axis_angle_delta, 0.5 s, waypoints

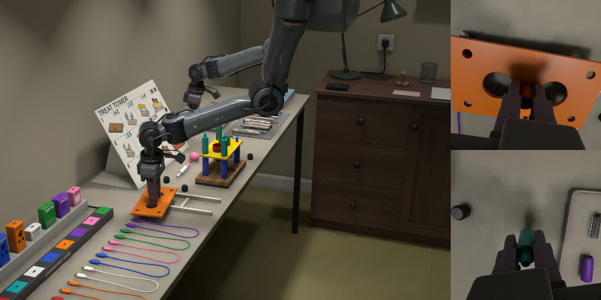R 577 -288 64, 17 4 -99, 26 -97 1, 21. L 432 383 51, 0 -6 -100, 13 -99 6, 16. Base. Camera -353 2002 926, 30 -88 -37, -95 -32 0

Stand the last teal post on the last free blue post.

right position: -7.9 7.4 4.5; rotation: 0.01 0.10 1.00 8.0; gripper: 1.8
left position: -0.1 0.3 3.4; rotation: -0.08 0.96 -0.27 0.1; gripper: 1.1
base: 0.0 -0.1 0.0
